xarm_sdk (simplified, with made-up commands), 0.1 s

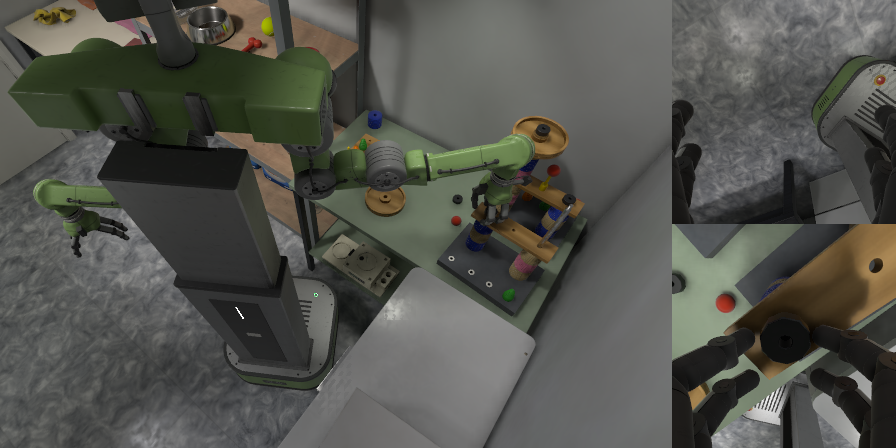R 160 -675 964, 0 0 -100, -95 -32 0, 41, tips 18 -28 146, 18 29 147, -18 28 147, -18 -28 147. L 11 508 842, 0 0 -100, 51 -86 0, 126, tips 18 74 147, 18 -74 147, -18 -74 147, -18 74 147. Base. Camera -546 -357 1942, 53 9 -84, 12 -99 -3
right.set_servo_cartesian([160.5, -674.9, 963.5, 180.0, -0.1, -71.4])
right.set_gripper_position(277)
right.move_thumb(17.9, -28.3, 146.3)
right.move_index(18.4, 28.8, 146.6)
right.move_middle(-18.4, 28.2, 146.6)
right.move_ring(-18.4, -27.9, 146.7)
left.set_servo_cartesian([11.2, 507.6, 842.3, 179.9, 0.1, 30.8])
left.set_gripper_position(850)
left.move_thumb(18.4, 74.0, 146.6)
left.move_index(18.4, -74.1, 146.5)
left.move_middle(-18.4, -74.1, 146.5)
left.move_ring(-18.4, 74.1, 146.5)
base.move(0.0, 0.0, 0.0)

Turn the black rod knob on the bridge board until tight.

right.set_servo_cartesian([160.2, -675.0, 963.8, 179.9, -0.1, -71.9])
right.set_gripper_position(224)
right.move_thumb(18.9, -23.3, 146.3)
right.move_index(18.4, 22.8, 146.6)
right.move_middle(-18.4, 22.2, 146.6)
right.move_ring(-18.4, -21.9, 146.7)
left.set_servo_cartesian([11.3, 507.6, 842.2, 180.0, 0.0, 30.8])
